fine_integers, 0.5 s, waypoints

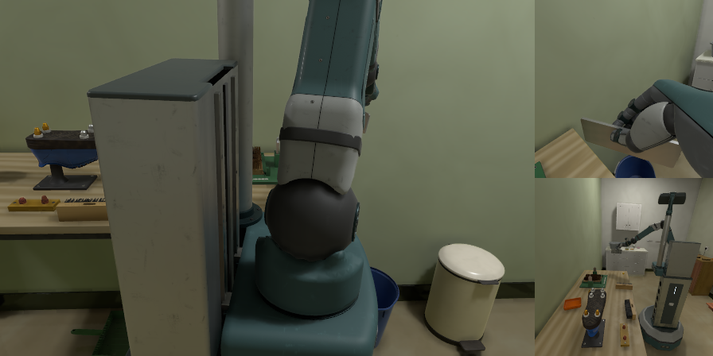R 182 642 284, -37 65 -67, 84 54 5, 0, tips 15 39 124, 21 53 125, 4 54 125. Base. Camera 30 -421 522, -6 91 -40, 100 7 2
18229,64183,28419,-11184,-20874,-5575,0,1509,3950,12380,2053,5338,12479,415,5362,12486,0,0,0

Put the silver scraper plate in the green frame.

18265,64173,28461,-11232,-20883,-5591,0,1737,5412,11820,2041,4457,12092,477,4774,12228,15385,2281,3041
